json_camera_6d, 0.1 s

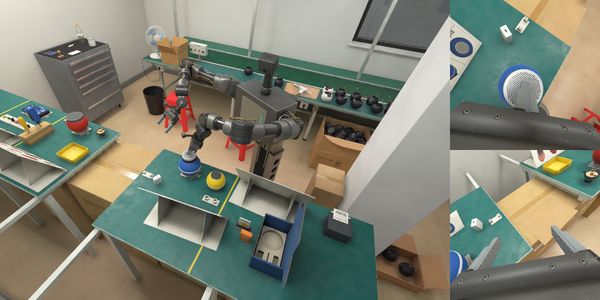R -420 -156 1519, -64 76 8, -60 -57 56, 104. L -220 17 1358, -49 61 63, 6 -69 72, 0. Base. Camera 1140, 5 -73 -68
{"right": {"position": [-0.420, -0.156, 1.519], "rotation": [-0.472, -0.312, -0.824, -0.603, -0.568, 0.560], "gripper": 0.104}, "left": {"position": [-0.220, 0.017, 1.358], "rotation": [-0.871, -0.386, -0.304, 0.058, -0.695, 0.717], "gripper": 0.000}, "base": [0.000, 0.000, 0.000]}

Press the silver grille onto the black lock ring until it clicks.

{"right": {"position": [-0.421, -0.154, 1.519], "rotation": [-0.473, -0.311, -0.824, -0.603, -0.568, 0.560], "gripper": 0.104}, "left": {"position": [-0.223, 0.028, 1.368], "rotation": [-0.874, -0.382, -0.300, 0.058, -0.695, 0.716], "gripper": 0.000}, "base": [0.000, 0.000, 0.000]}
